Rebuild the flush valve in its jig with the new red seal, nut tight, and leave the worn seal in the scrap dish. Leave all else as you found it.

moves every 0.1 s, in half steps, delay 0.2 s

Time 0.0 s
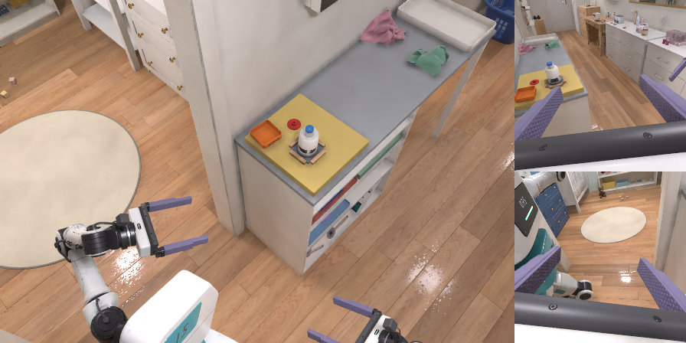C557 R533803323421540546560534573128e562784221 L449759378588529537541491409128e346795379

hold
R500496500 L500496500
R500484500e500484500 L500484500e500484500
R500468500e500466500 L500468500e500468500
R500456500e500458500 L500454500e502456501
R500450500e502462501 L500450500e505452504
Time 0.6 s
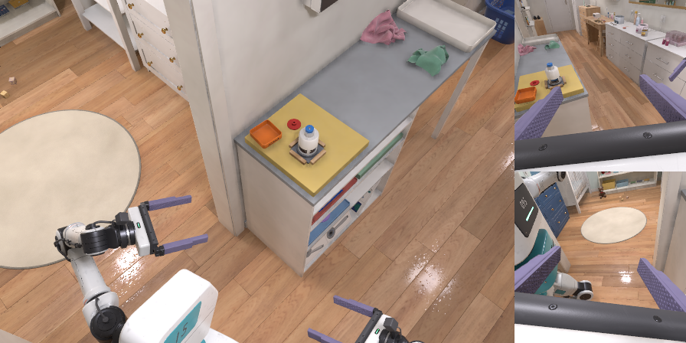C557 R533798323421540546560534573128e562780221 L449754378588529537541491409128e347791379

R500452500e502460501 L500452500e504454501
R500456500e500456500 L500456500e500456500
R500460500e500456500 L500460500e498460499
R500458500e500456500 L500460500e498458499
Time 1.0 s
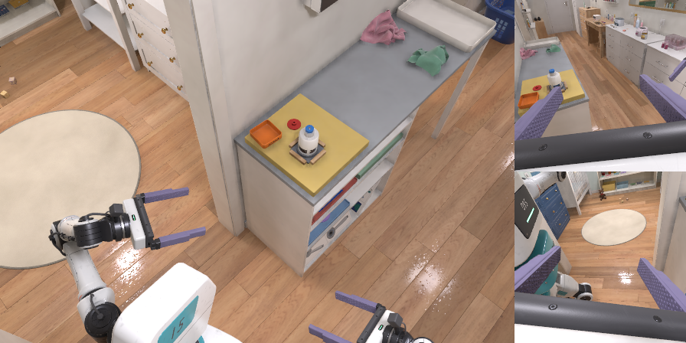C557 R533788323421540546560534573128e562771221 L449744378588529537541491409128e347781380

R500456500e500456500 L500458500e498456499
R500462500e498454499 L500462500e496460499
R500476500e498460499 L500474500e493472495
hold
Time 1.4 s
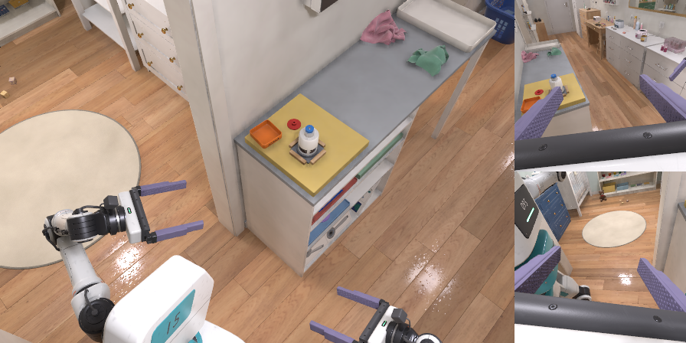C557 R533779323421540546560534573128e562761221 L449736378588529537541491409128e347772379

hold
hold
hold
hold
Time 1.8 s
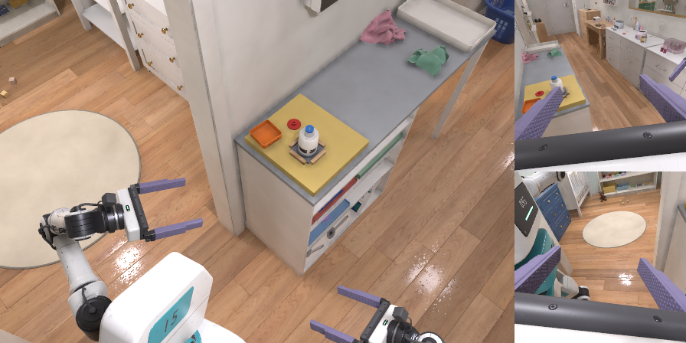C557 R533778323421540546560534573128e562759221 L449734378588529537541491409128e346770379

B501500501
B504500506
B511500516
R499500502 B519500527
B527501538
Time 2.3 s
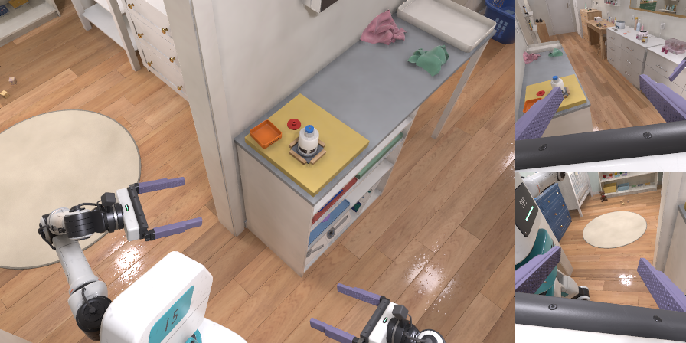C557 R533778327420540545558533574128e564759226 L448734379588529539543491410128e345770379

R500500504 B534502547
R499500504 L497500501 B539502556
B544502563
B548503568
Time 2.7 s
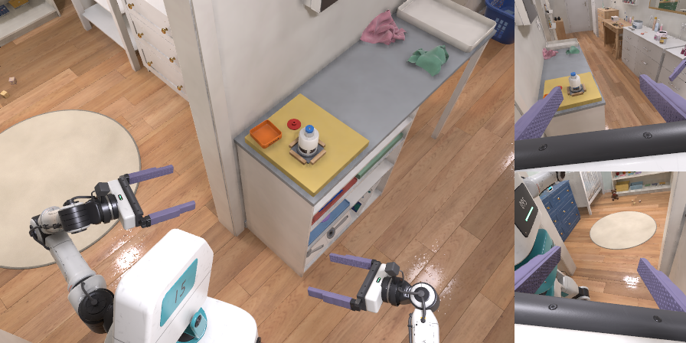C557 R530778353415540533547534581128e575759257 L439734393581529551555491417128e337770378

R499500502 B551504573
B554504576
L497500501 B555504578
B554504578
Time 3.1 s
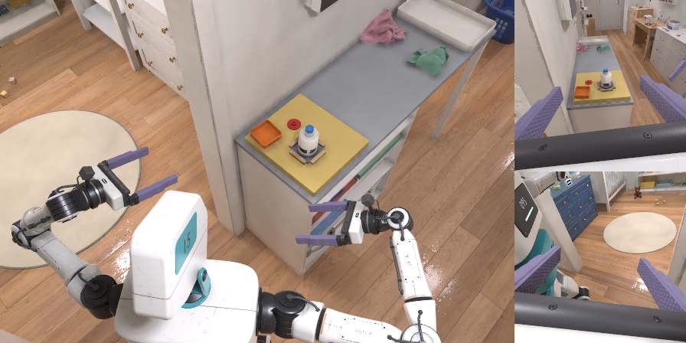C557 R518778393409540513528534590128e583759309 L420734412568529567572491431128e324770374

B553504576
B551503572
B548503568
B543503562
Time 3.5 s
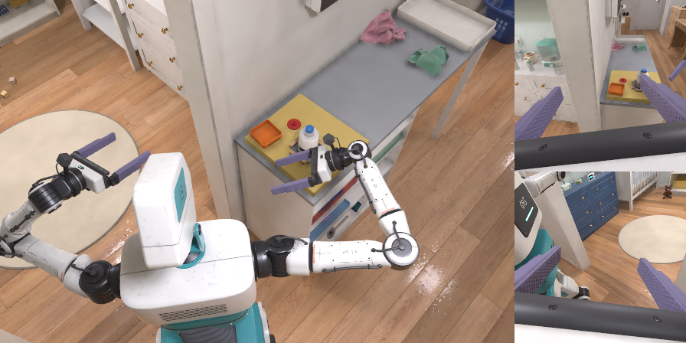C557 R493778435409540489504534594128e579759365 L393734428548529583587491452128e312770368

B538502555
B532501547
B526501537
B519501527
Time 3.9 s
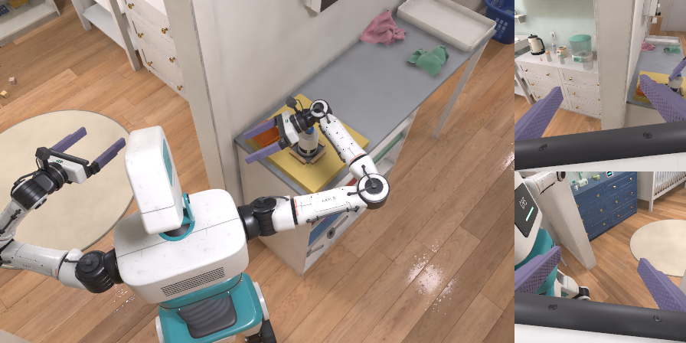C557 R474778455412540476490534594128e568759404 L377734433536529589593490465128e304770361

B511500516
R503498497 L503498499 B504500506
L504498500
hold
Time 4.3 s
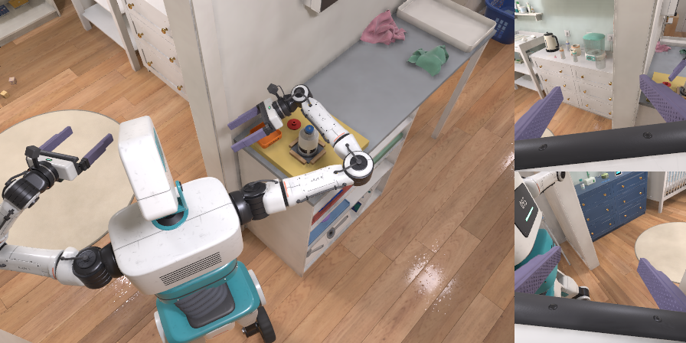C557 R467778462413540471485534593128e563759416 L371734435531529591595490471128e302770358

hold
hold
hold
R502500501500502500460
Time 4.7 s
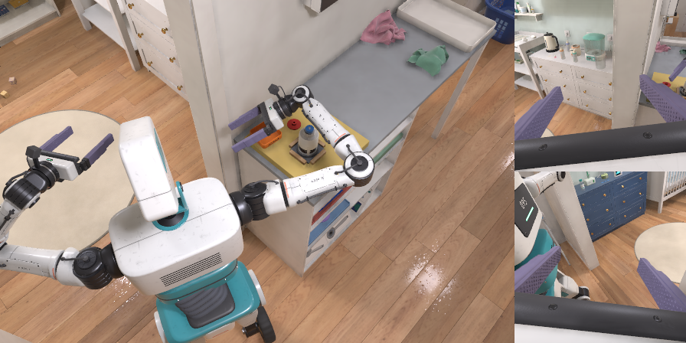C557 R467778461413540472485534593128e563759415 L371734435531529591595491470128e302770359

R506502507501508498460
R515504512502516494460
R525504520505524491500
R531506525506530489500
R534508528505534487466
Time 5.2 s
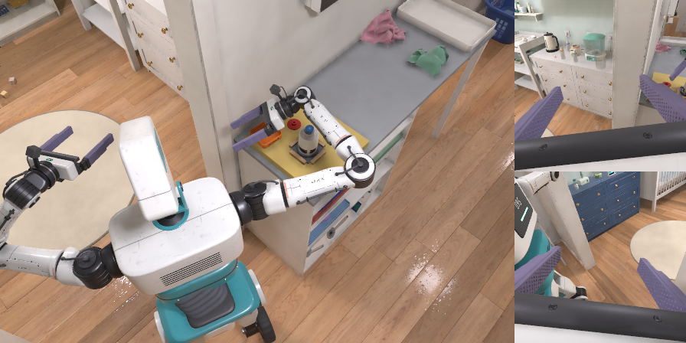C557 R469779463412543480494533594120e564755409 L371734435531529591595491470128e302770359

R534508528503536486500
R534506528502534488500
R537506527502534488500
R539508527501534485500
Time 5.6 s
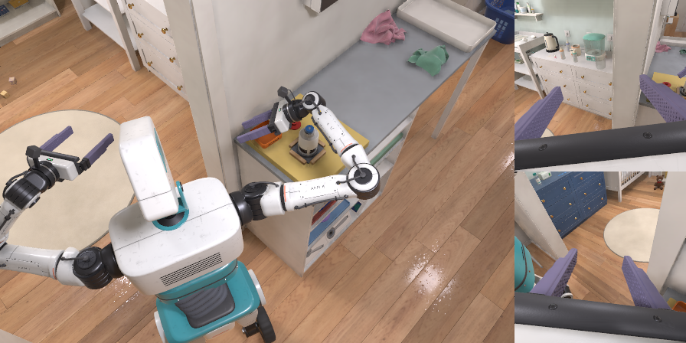C557 R477780469414552504522529593075e563749396 L371734435531529591595491471128e302770359

R539508527501534485500
R539508527499536487500
R540508525498536489500
R540508525499534487500
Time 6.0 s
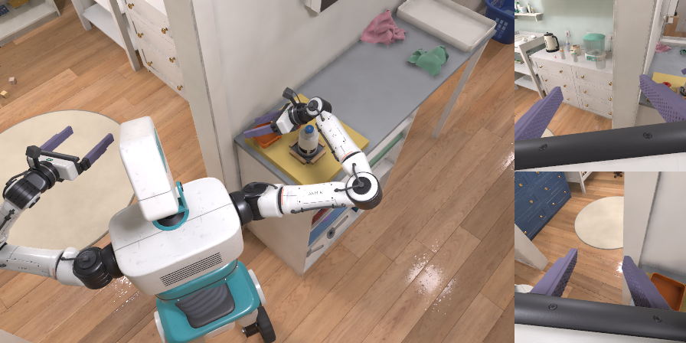C557 R485782475424560526548524584075e560742385 L371734435531529591595491471128e302770359

R540506524497534486500e484478475
R540506524494534487500e492492482
R542506524496534488500e492492488
R542508524494534487500e492486493
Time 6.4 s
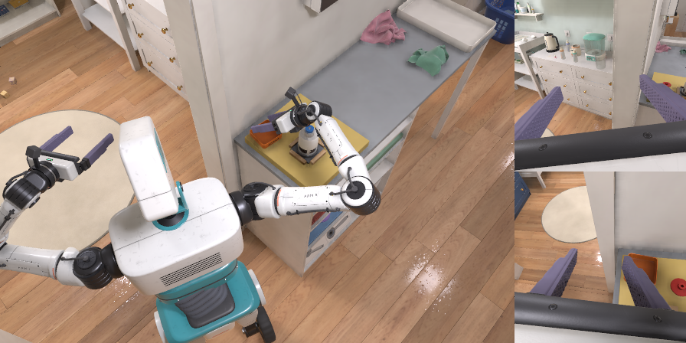C557 R494783481440567543571520568075e556737380 L371734435531529591595491471128e302770359

R541508522493534489500e492484499
R541508522491536490500e490480503
R544508520491536490500e490480509
R544508520491534490500e493482514
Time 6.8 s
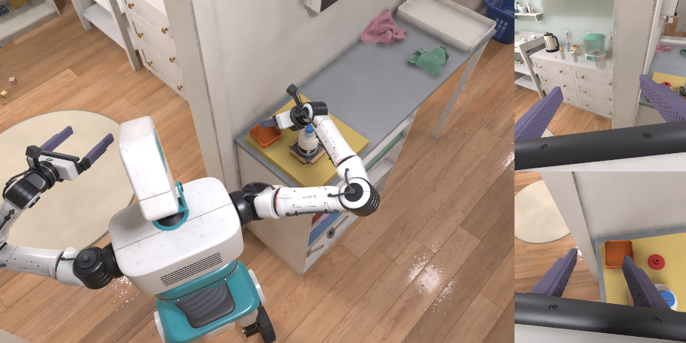C557 R503785486458574553587516546075e554733379 L371734435531529591595491471128e302770359

R544508520491534490500e497484520
R542508518488536491500e498488527
R542508518488536493500e501492532
R542508518489534494500e506500536
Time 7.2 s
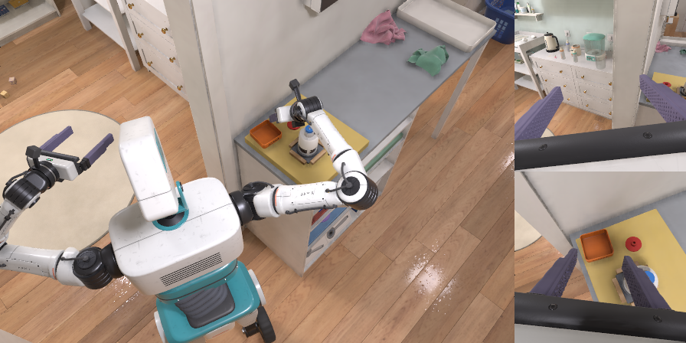C557 R514787491481582555598511517075e553730384 L371734435531529591595491471128e302770359

R542508518489534494500e504498540
R542508518487534495500e501494543
R541508515486534497500e502498546
R539508515488536498500e497492544
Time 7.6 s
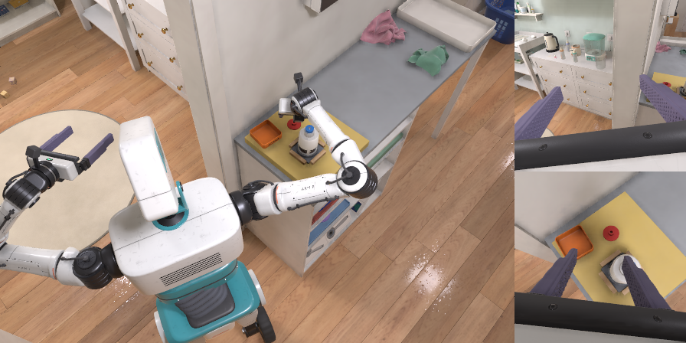C557 R522789494497586551599508493075e554729393 L371734435531529591595491471128e302770359

R539508515488536498500
R539510515485534499500
R539510515485534499500
R539510515487534501500
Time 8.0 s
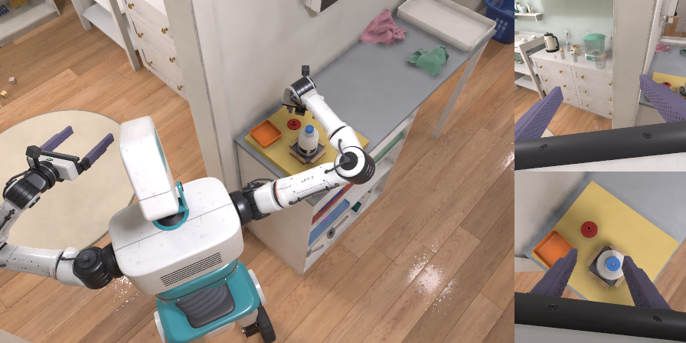C557 R531790498510591540594504466075e552726402 L371734435531529591595491471128e302770359

R536510513489532502500
R526512510491526501500
R517510506495518502500
R509506503497508501500
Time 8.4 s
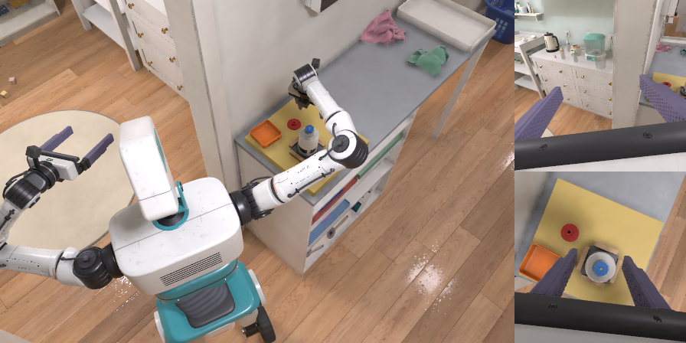C557 R540793501518595526581500442075e549724412 L371734435531529591595491471128e302770359

hold
hold
hold
R498502495497508501477
